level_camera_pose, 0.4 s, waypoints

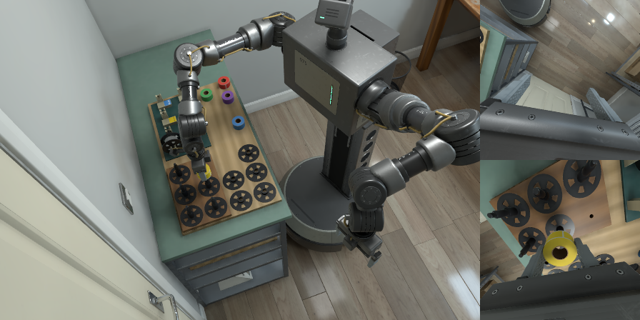R -303 1342 803, 0 100 -1, -14 1 99, 55. L 192 1134 401, 0 100 0, 61 0 -79, 110. Base. Camera 1500, -10 84 53, 99 12 0
R424835451500600499486501599055 L548783350500600500561500421110 B500500500

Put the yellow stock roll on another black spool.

R424846451500600499486501599051 L548784350
